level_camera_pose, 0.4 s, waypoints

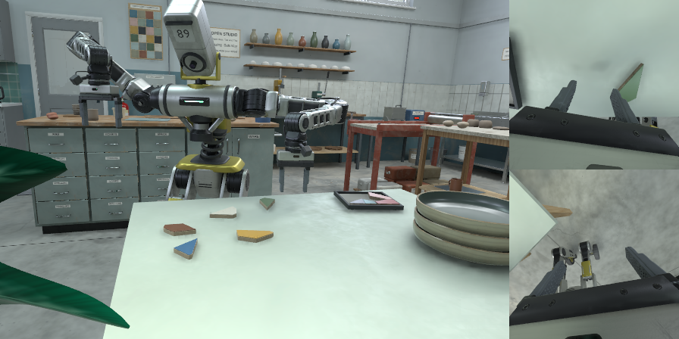R -498 101 1106, 0 100 0, -98 0 18, 110. L 133 283 1035, 1 100 -1, -100 1 -4, 63. Base. Camera 341, 1 21 98, 100 -3 0
R375525527500600500402500518110 L533571509501600499400501496063 B500500500

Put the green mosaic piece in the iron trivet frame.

L513573510500600500404500529063
